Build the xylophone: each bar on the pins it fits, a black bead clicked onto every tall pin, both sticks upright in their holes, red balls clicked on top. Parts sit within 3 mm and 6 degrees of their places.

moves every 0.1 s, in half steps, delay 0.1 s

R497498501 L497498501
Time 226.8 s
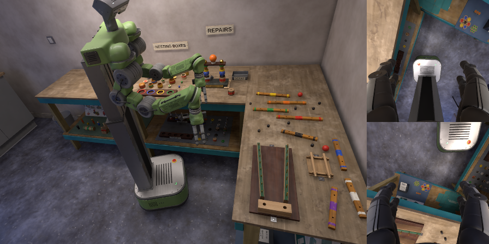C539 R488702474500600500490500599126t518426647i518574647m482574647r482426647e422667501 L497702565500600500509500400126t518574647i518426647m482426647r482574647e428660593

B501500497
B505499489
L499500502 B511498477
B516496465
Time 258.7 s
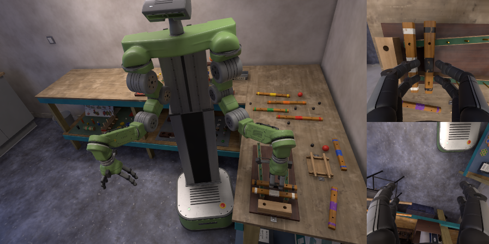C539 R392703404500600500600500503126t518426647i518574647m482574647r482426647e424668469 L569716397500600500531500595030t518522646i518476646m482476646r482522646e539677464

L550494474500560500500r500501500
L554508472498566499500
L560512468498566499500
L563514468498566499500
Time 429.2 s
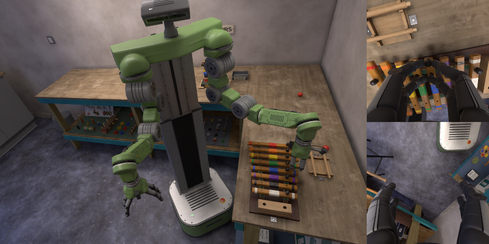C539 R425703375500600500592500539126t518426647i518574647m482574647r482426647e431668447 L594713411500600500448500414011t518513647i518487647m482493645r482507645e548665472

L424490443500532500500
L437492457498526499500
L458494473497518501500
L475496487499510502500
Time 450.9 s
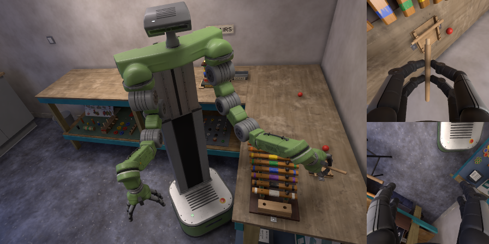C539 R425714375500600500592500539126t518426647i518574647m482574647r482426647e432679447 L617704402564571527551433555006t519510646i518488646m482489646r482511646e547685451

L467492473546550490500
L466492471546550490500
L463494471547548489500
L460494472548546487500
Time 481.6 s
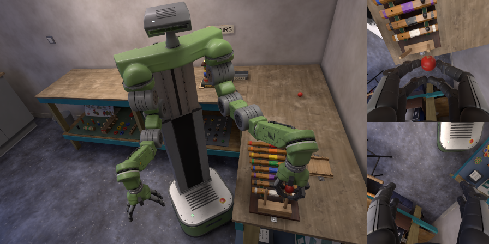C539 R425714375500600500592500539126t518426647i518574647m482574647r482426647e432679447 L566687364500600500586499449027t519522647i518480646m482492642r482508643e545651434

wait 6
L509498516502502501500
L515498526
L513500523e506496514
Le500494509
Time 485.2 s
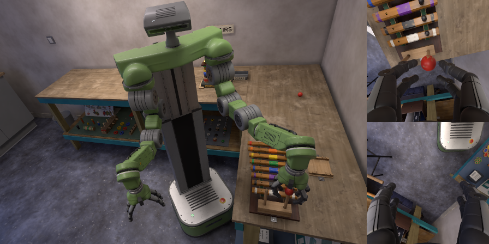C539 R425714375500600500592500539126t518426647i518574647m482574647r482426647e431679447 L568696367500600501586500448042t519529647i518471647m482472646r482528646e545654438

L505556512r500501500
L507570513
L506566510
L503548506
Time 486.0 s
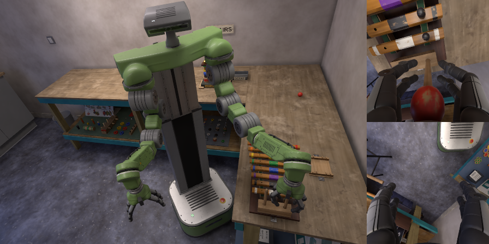C539 R425714375500600500592500539126t518426647i518574647m482574647r482426647e431679447 L570715370500600501586500448042t519529647i518471647m482471647r482529647e545668441

L498530504
hold
L500528504
hold
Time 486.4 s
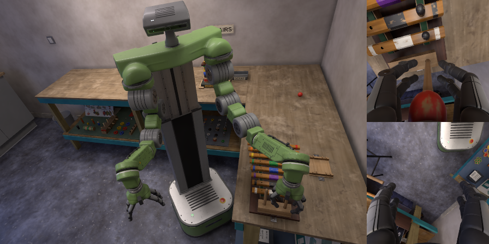C539 R425714376500600500592500539126t518426647i518574647m482574647r482426647e431679447 L569716369501600499586499448042t519529647i518471647m482471647r482529647e545669441

hold
hold
hold
hold
hold
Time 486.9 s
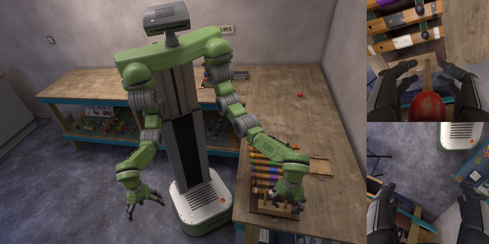C539 R425714376500600500592500539126t518426647i518574647m482574647r482426647e432679447 L570717369501600500586499448042t519529647i518471647m482471647r482529647e545669440

hold
L501504507
L499476506
L499442502
L496408495
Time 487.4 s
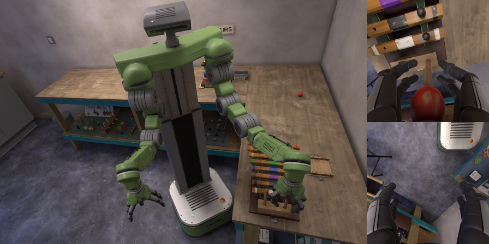C539 R425714375500600500592500539126t518426647i518574647m482574647r482426647e431679447 L570714369500600501586500448042t519529647i518471647m482471647r482529647e545668440

L491390495
L493384496
L501388503
L514398512500498500500
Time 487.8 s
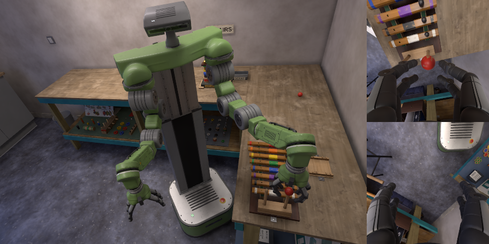C539 R425714375500600500592500539126t518426647i518574647m482574647r482426647e432679447 L568691368500600500586500448042t519529647i518471647m482471647r482529647e545654438

L532430529499486502500
L549464544496474503500
L561486555496466503500
L569494562495462502500
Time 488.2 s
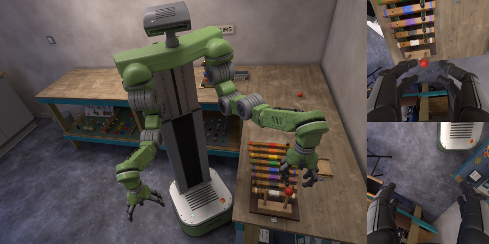C539 R425714375500600500592500539126t518426647i518574647m482574647r482426647e431679447 L576678374499600498592500460042t519529647i518471647m482471647r482529647e548643441

L573498568495462502500
L574500573496462503500
L575500576497462501500e527508546
L573500580496462500500e522506548
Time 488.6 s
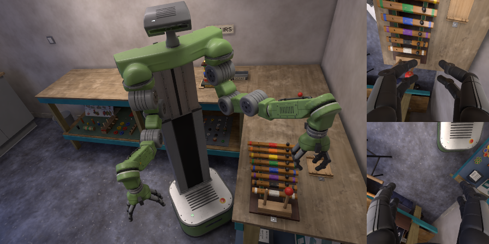C539 R425714375500600500592500539126t518426647i518574647m482574647r482426647e431679447 L592678388499600494599500487042t519529647i518471647m482471647r482529647e554646451

L572500581496462500500e522510548
L571500583496460500500e521512545
L569498587496460498500
L567498588495462497500
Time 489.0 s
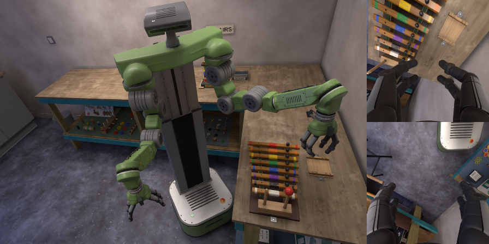C539 R425714375500600500592500539126t518426647i518574647m482574647r482426647e431679447 L608678406501599490599500517042t519529647i518471647m482471647r482529647e559648462

L566500589495462497500
L565500591496462498500
L562498592496462498500
L561498594496462498500
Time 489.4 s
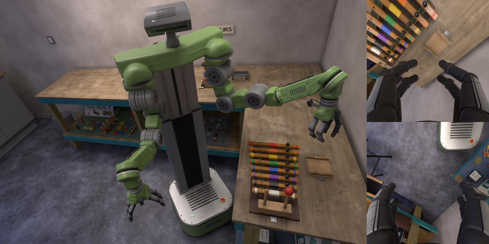C539 R425714375500600500592500539126t518426647i518574647m482574647r482426647e431679447 L623678425506599487590500544042t519529647i518471647m482471647r482529647e563652471

L559500597497462496500
L557500598497462496500
L554498599496462495500
L551498600497460494500e516510538
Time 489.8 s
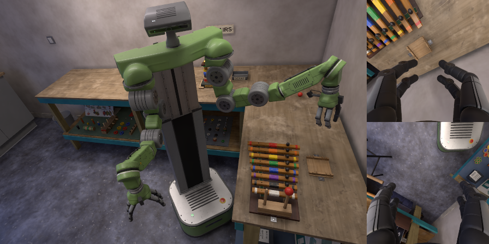C539 R425714375500600500592500539126t518426647i518574647m482574647r482426647e431679447 L636678445512598486574501567042t519529647i518471647m482471647r482529647e568655480

L548500601498460495500e514506537
L548498602498462495500e516504538
L545498603498464495500e516504538
L542498604498462495500e514500537
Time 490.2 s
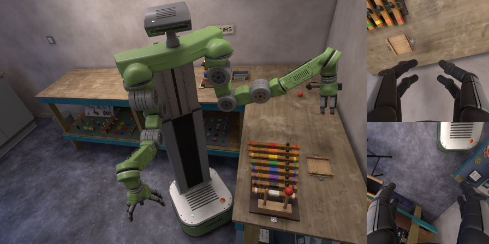C539 R425714375500600500592500539126t518426647i518574647m482574647r482426647e431679447 L648678467519597488552500586042t519529647i518471647m482471647r482529647e571656488

L539498605498462495500e513498536
L538498607499462493500
L536498607501462494500
L534498606501462494500
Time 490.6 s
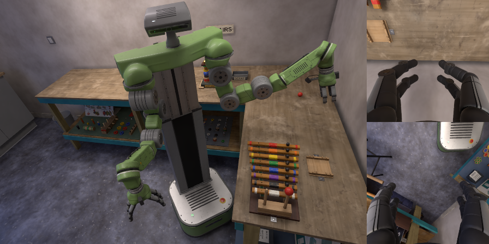C539 R425714375500600500592500539126t518426647i518574647m482574647r482426647e431679447 L657678489525597493526500597042t519529647i518471647m482471647r482529647e575657497

L531498607499464493500
L527500607499464493500
L523498610501462494500
L523496610503462495500
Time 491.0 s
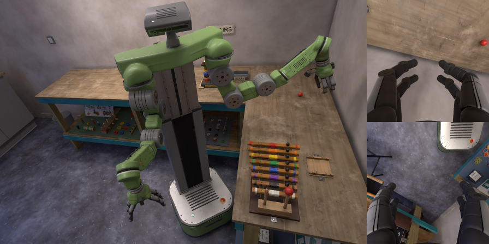C539 R425714375500600500592500539126t518426647i518574647m482574647r482426647e431679447 L664678513530595500498501600042t519529647i518471647m482471647r482529647e579658505

L520498611503462495500
L518498611502462492500
L513498611502462492500
L512498610503462495500
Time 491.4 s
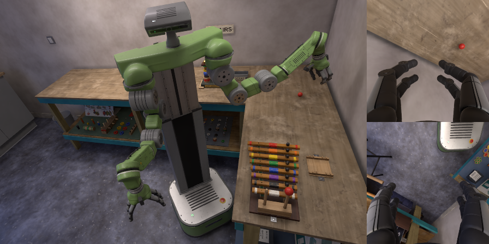C539 R426714375500600500592500539126t518426647i518574647m482574647r482426647e431679446 L670678537532594510470500596042t519529647i518471647m482471647r482529647e584658514

L511498612505462496500
L509498611506460494500
L504508607504460493500
L500520598504462493500
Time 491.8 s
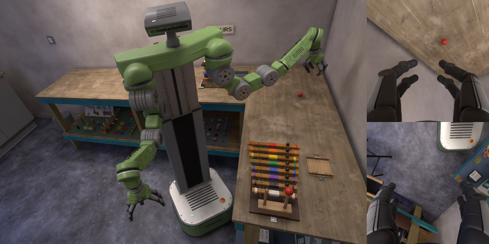C539 R425714376500600500592500539126t518426647i518574647m482574647r482426647e431679446 L672678561531593521444500583042t519529647i518471647m482471647r482529647e588656523

L498544585505462496500
L498568572506466497500
L499588554504480497500
L500602538
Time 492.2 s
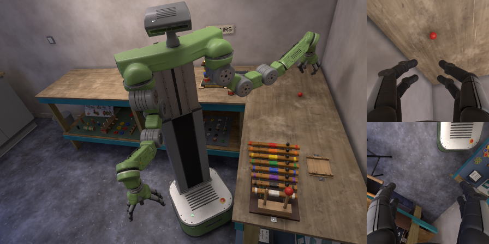C539 R425714376500600500592500539126t518426647i518574647m482574647r482426647e431679446 L672689579527591531425500566042t519529647i518471647m482471647r482529647e590658530

L498610524501498498500
L498610512
L498598504
L498580499
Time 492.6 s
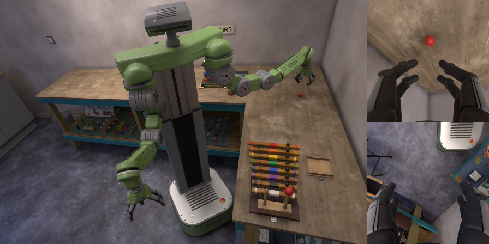C539 R425714376500600500592500539126t518426647i518574647m482574647r482426647e431679446 L673712584526591531423500564042t519529647i518471647m482471647r482529647e588667532

L497556496
L496532498
L498512499
hold
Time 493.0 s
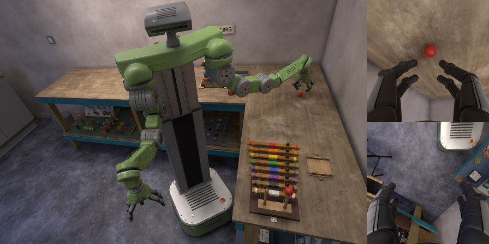C539 R425714376500600500592500539126t518426647i518574647m482574647r482426647e431679446 L673723584527591531424500565042t519529647i518471647m482471647r482529647e586672531

hold
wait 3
L495498497
hold
hold
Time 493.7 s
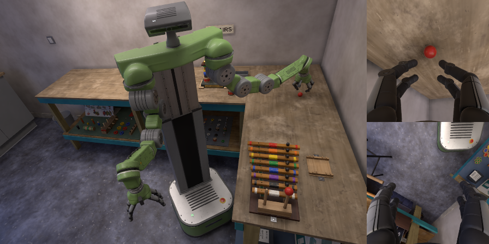C539 R425714376500600500592500539126t518426647i518574647m482574647r482426647e431679446 L672723583527591531424500565042t519529647i518471647m482471647r482529647e586672531

hold
hold
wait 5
L494518503
L490536506t500497500i500503500m500503500r500497500
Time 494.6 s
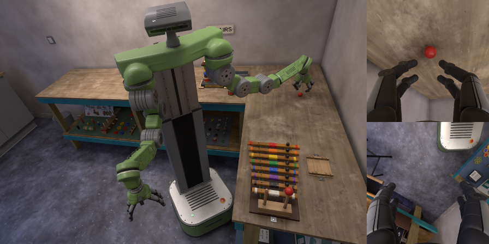C539 R425714376500600500592500539126t518426647i518574647m482574647r482426647e431679446 L672723583527591531424500565042t519529647i518471647m482471647r482529647e586672531

L493544505t500491500i500509500m500505500r500492500
L496536503501500498500t500494500i500505500m500505500r500490500
L497520501t500494500i500505500m500505500r500495500
Lt500496500i500505500m500505500r500496500
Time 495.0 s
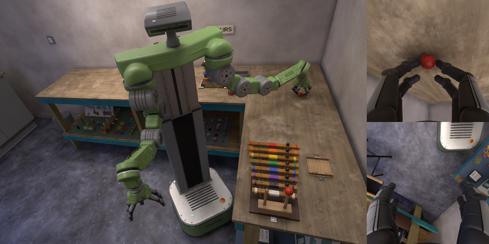C539 R425714376500600500592500539126t518426647i518574647m482574647r482426647e431679446 L671732584527591532424500565030t519523647i518477647m482476647r482521647e585675531

L498498499t500499500i500502500m500501500r500499500
Lt500496498i500507497m500505498r500494498
Lt500492497i500512496m500509497r500489497
Lt500490496i500514495m500511496r500488495
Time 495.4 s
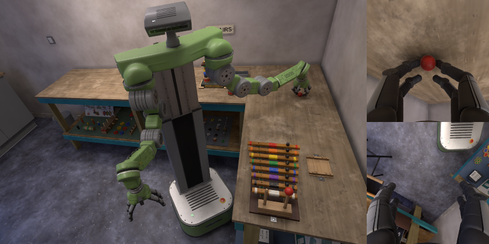C539 R425714376500600500592500539126t518426647i518574647m482574647r482426647e431679446 L671732584527591532424500565027t519522647i518478646m482481646r482517646e585675531

hold
Lt500489496i500514495m500505498r500495498
L496494498t500490497
L496472491
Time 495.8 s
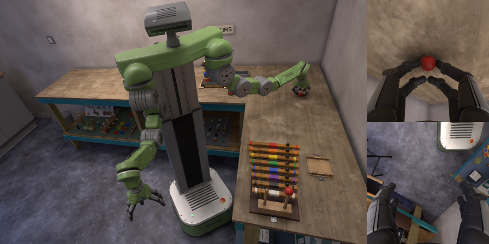C539 R425714376500600500592500539126t518426647i518574647m482574647r482426647e431679446 L671732584527591532424500565026t519521646i518479646m482490642r482507642e585675531

L497452476500502500500
L496448444500508500500
L495458411500516500500
L493468394500518500500
